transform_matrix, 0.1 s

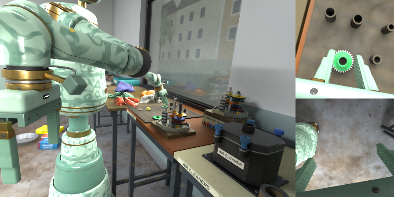R 141 -580 166, 0 0 -100, 0 -100 0, 110. L 531 369 43, 46 18 -87, 37 -93 0, 35. Base. Camera 322 -858 338, 5 98 -21, 100 -4 6
right matrix: 1.000 0.000 -0.001 0.141 0.000 -1.000 -0.001 -0.580 -0.001 0.001 -1.000 0.166; gripper: 0.110
left matrix: 0.805 0.372 0.463 0.531 0.324 -0.928 0.182 0.369 0.498 0.004 -0.867 0.043; gripper: 0.035
base: 0.000 0.000 0.000

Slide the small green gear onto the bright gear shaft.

right matrix: 1.000 0.000 0.000 0.141 0.000 -1.000 -0.001 -0.580 0.000 0.001 -1.000 0.165
left matrix: 0.804 0.372 0.463 0.531 0.324 -0.928 0.182 0.369 0.498 0.003 -0.867 0.040
